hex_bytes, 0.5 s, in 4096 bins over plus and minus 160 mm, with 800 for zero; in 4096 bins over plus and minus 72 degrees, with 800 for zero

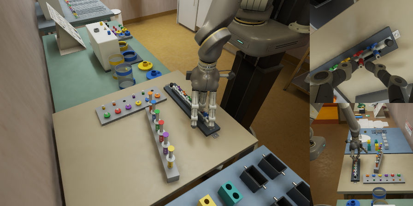R 162 516 514, 0 100 0, -10 0 -100, 15, tips 0 -20 176, 30 124 157, 0 18 178, -30 124 157. Base. Camera 599, -3 70 71, 100 4 0

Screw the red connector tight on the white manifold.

7F97F98008007FF826FFF80083A8068008008008007A77F6800800800800800800
